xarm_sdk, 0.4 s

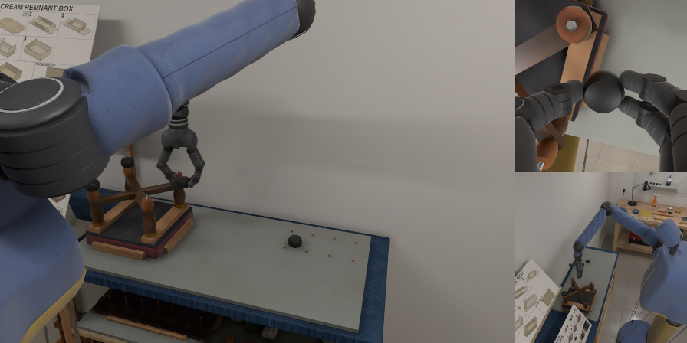R 740 -73 215, 0 0 -100, 25 -97 0, 36, tips 0 -29 176, 15 29 178, -15 30 178. Base. Camera -352 -666 801, 87 27 -41, 30 -95 1
arm.set_servo_cartesian([739.8, -72.9, 215.1, 179.8, 0.2, 14.5])
arm.set_gripper_position(202)
arm.move_thumb(0.0, -29.4, 176.5)
arm.move_index(15.2, 28.6, 177.7)
arm.move_middle(-15.2, 30.2, 177.7)
base.move(0.0, 0.0, 0.0)

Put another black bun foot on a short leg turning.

arm.set_servo_cartesian([767.1, -37.7, 250.7, 179.5, 0.0, 24.1])
arm.set_gripper_position(120)
arm.move_thumb(0.0, -15.7, 172.5)
arm.move_index(15.2, 18.0, 174.9)
arm.move_middle(-15.2, 20.3, 174.9)
base.move(0.0, 0.1, 0.0)
